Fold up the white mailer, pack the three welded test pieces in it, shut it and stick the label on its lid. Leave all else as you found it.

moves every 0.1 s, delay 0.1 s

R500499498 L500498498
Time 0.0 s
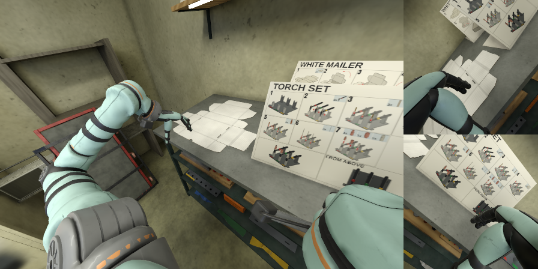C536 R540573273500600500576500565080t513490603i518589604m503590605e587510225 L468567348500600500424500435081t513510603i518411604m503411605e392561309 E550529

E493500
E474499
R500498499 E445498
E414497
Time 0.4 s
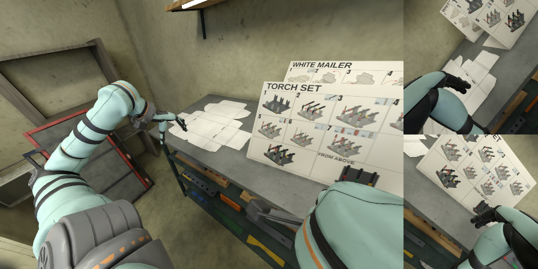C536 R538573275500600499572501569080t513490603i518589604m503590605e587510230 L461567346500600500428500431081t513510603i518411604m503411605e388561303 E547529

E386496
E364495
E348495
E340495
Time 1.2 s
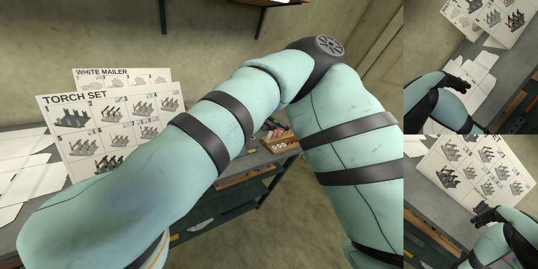C538 R472572281500600500465501594080t513490603i518589604m503590605e533509308 L377567239500600500535500406081t513510603i518411604m503411605e387560154 E479527

E424497
E457499
hold
hold
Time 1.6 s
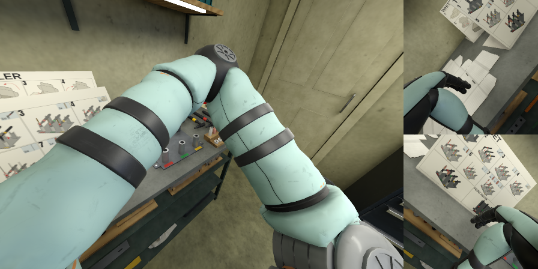C535 R457573269501600500438501578080t513490603i518589604m503590605e506510314 L379568200500600500562500422081t513510603i518411604m503411605e416561122 E461526

hold
hold
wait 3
R502499499499500500500
R503501497495502500500e502502503
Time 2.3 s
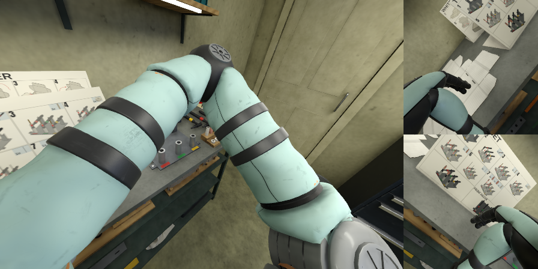C535 R457573269501600500437501577080t513490603i518589604m503590605e505510314 L380568198500600500563500423081t513510603i518411604m503411605e417561121 E460526

R504502495491504499500
R506503493486505498500e507505509
R508504490481507498500e509506510
R509504485476510498500e510510513
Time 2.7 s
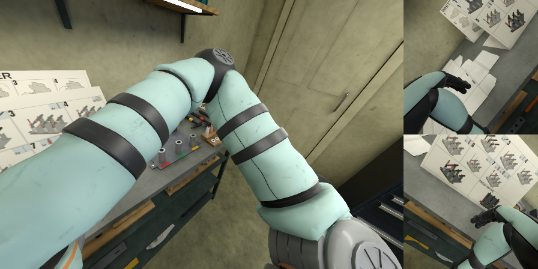C535 R458575265502598483442515580080t513490603i518589604m503590605e507512316 L380567198500600500563500423081t513510603i518411604m503411605e417561121 E460526

R509502481471513496500e512512515
R510498478466516495500e516515518
R509491475461521494500e518518519
R507483474456525492500e521519520 L501498500
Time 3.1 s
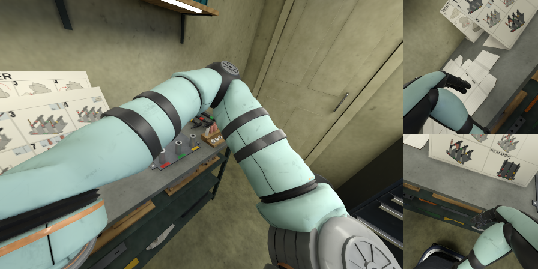C535 R461576257500585447458548577080t513490603i518589604m503590605e512516323 L380568198500600500563500423081t513510603i518411604m503411605e417561121 E460526

R503473476452529489500e524520520
R498464480448534486500e527520519
R491455489444537482500e529524519
R484446503441540479500e532523517
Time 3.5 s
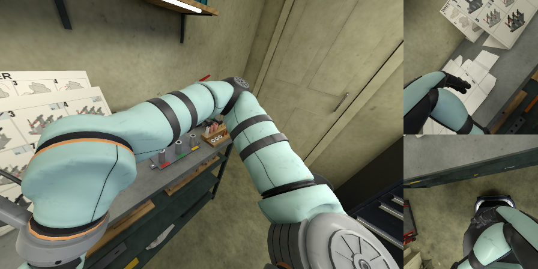C535 R461563245475533409496594535080t513490603i518589604m503590605e522524331 L380568198500600500563500423081t513510603i518411604m503411605e417561121 E460526

R479443520438542476500e535523515
R475446539435543474500e537524513
R473453559433544472500
R475465577432544471500
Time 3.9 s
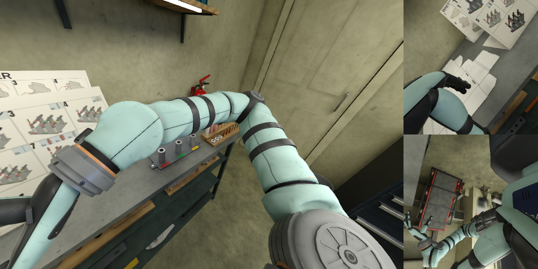C535 R448536257417474451521568429080t513490603i518589604m503590605e537532337 L380567198500600500563500423081t513510603i518411604m503411605e417561121 E460526

R481479588431543473500
R491492592431541476500
R503504588433539479500
R515513578436538482500e530513498
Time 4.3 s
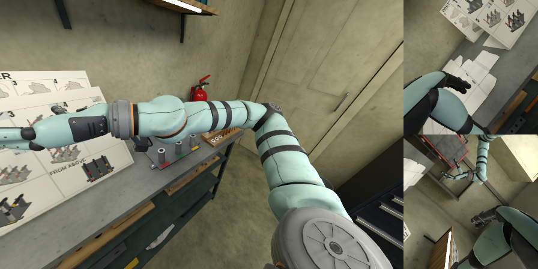C535 R441530297404504528472473408080t513490603i518589604m503590605e553538338 L380567198500600500563500423081t513510603i518411604m503411605e417561121 E460526

R524521567441537484500e527510497
R531528556446535486500e524505495
R536532546451535488500e522504495
R540533535457534488500e520502495
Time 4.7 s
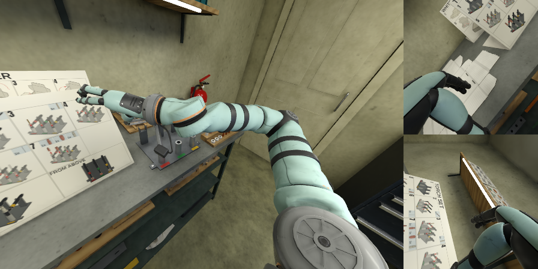C535 R450540323429554545431433472080t513490603i518589604m503590605e566542336 L380567198500600500563500423081t513510603i518411604m503411605e417561121 E460526

R542533526463531488500e518499494
R542530518469529489500e515498494
R541526512474527489500e514498495
R538522507479524490500e510497495
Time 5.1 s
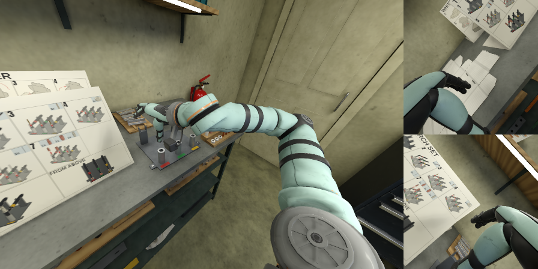C535 R471558336463589528426454549080t513490603i518589604m503590605e575542334 L379567198500600500563500423081t513510603i518411604m503411605e417561121 E460526

R534518504484520491500e509499496
R529513501488516492500e507499497
R523509500490513493500e503498498
R517505500493509495500e502498498
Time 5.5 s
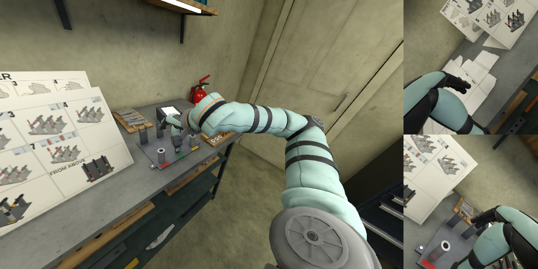C535 R485566337480597514439476576080t513490603i518589604m503590605e580541331 L379567198500600500563500423081t513510603i518411604m503411605e417561121 E460526

R511503500497505497500e502500499
R506501499499503498500e499501501
hold
R500498500500500500500
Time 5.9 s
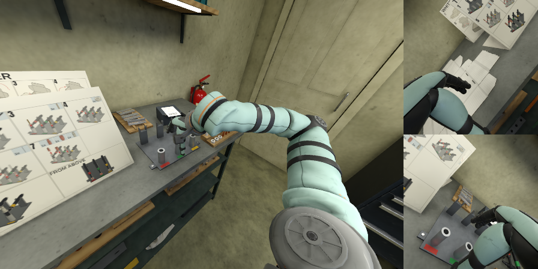C535 R489567337485598510445483581080t513490603i518589604m503590605e581540331 L379567198500600500563500423081t513510603i518411604m503411605e417561121 E460526

hold
hold
R502494499e501495499 L502494499e503489496
R502485498e503485497 L502486498501500501500e508473492
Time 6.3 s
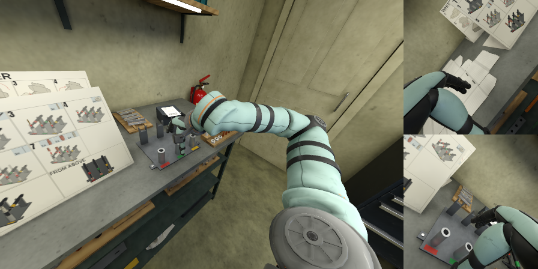C535 R489567337485598510444483581080t513490603i518589604m503590605e581540331 L379567198500600500563500423081t513510603i518411604m503411605e417562121 E460526

R503477498501500501500e502477495 L502478498e508462490
R503474498e502476495 L502475498e505459493
R501475499e500476496 L502475499e503461495
R499481500e499480497 L500480500e501467497
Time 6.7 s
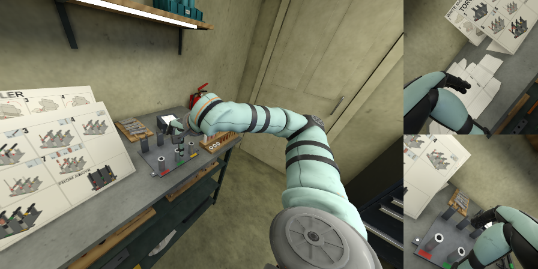C533 R486567340484598511444481581080t513490603i518589604m503590605e579540333 L377568201499600501564501423081t513510603i518411604m503411605e417556121 E460526

R499488501499500499500e499485498 L499487502e501474497
R500496502e499492500 L500495502499500500500
L501499500
R501500500 L501499500500500500500
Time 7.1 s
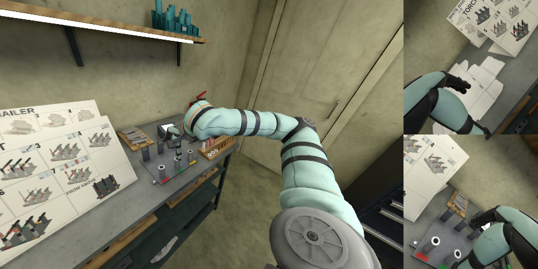C531 R482571344485598510444483581080t513490603i518589604m503590605e575542336 L374572205500600500564500423081t513510603i518411604m503411605e415553123 E460526

hold
L501497499
hold
R501498499 B500504501
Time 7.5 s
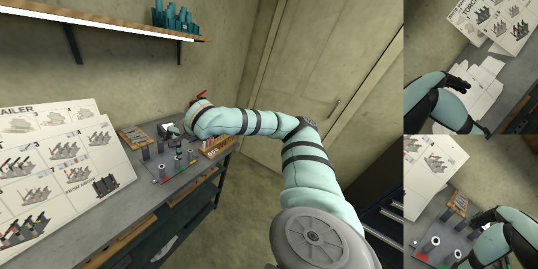C532 R482571344485598510444483581080t513490603i518589604m503590605e575542335 L374571204500600500564500423081t513510603i518411604m503411605e415553123 E460526

B501512501
B502520502
B503527503
B504534504
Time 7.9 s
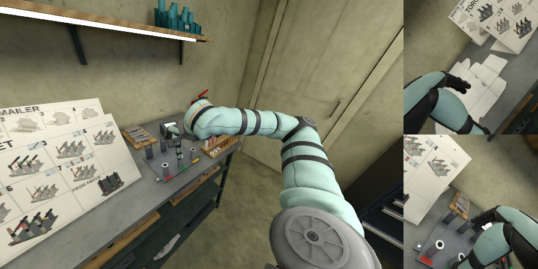C532 R482571344484598510444483581080t513490603i518589604m503590605e575542335 L373570204499600500564500423081t513510603i518411604m503411605e415553123 E460526

B505541505
B505547506
B505553507
B506558507
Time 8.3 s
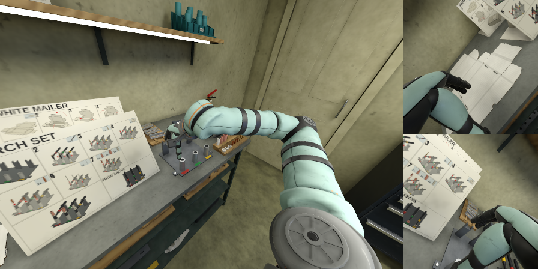C532 R482571344485598510444483581080t513490603i518589604m503590605e577542336 L374571204500600500564500423081t513510603i518411604m503411605e417553124 E460526

B507562507
B507565508
B507568508
B507569508
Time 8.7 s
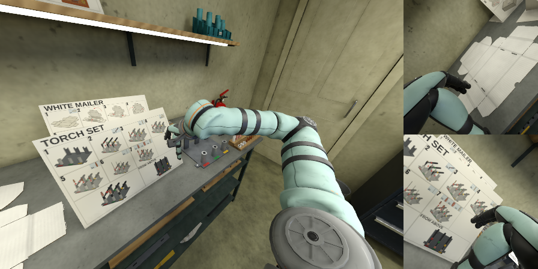C532 R482571344485598510444483581080t513490603i518589604m503590605e578542337 L374571204500600500564500423081t513510603i518411604m503411605e418553125 E460526

B507570509
B507570509
B507569508
B507568508
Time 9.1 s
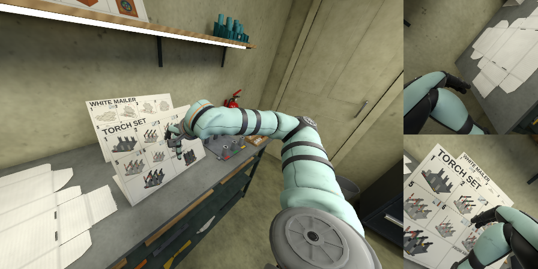C532 R482571344485598510444483581080t513490603i518589604m503590605e579542338 L374571204500600500564500423081t513510603i518411604m503411605e418553125 E460526

B507565508
B506561507
B506557507
B506552506
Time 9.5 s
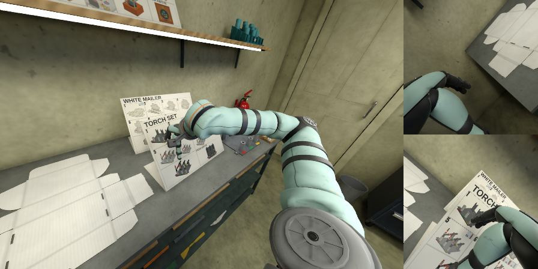C531 R482571344485598510444483581080t513490603i518589604m503590605e579542337 L374571205500600500564500423081t513510603i518411604m503411605e419553125 E460526

B505546505
B504539505
B503532504
B503526503
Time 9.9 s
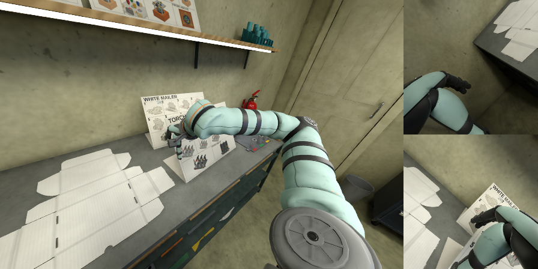C531 R483571344485598511444483581080t513490603i518589604m503590605e578542337 L374571205500600500564500423081t513510603i518411604m503411605e418553125 E460526

B502519502
B501510501
hold
hold
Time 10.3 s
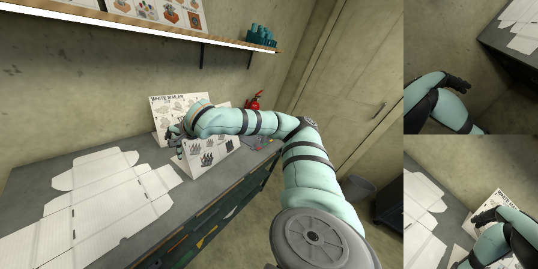C531 R483571344485598511444483581080t513490603i518589604m503590605e577542336 L374571205500600500564500423081t513510603i518411604m503411605e416553124 E460526

hold
hold
L499500498
hold
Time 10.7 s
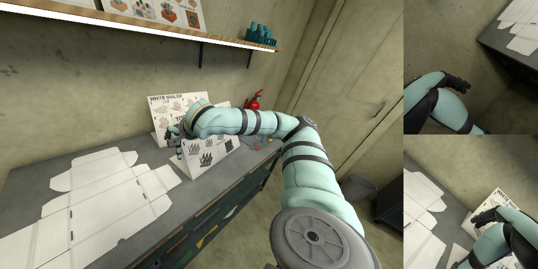C532 R482571344485598510444483581080t513490603i518589604m503590605e575542335 L374571204500600500564500423081t513510603i518411604m503411605e415553123 E460526

hold
hold
hold
E505502
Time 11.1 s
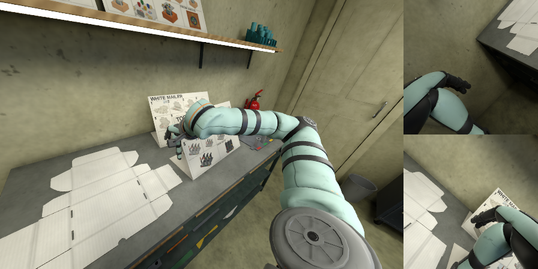C532 R482571344485598510444483581080t513490603i518589604m503590605e575542336 L374571204500600500564500423081t513510603i518411604m503411605e415553123 E460526

E525511
E557524
E589538
E611547
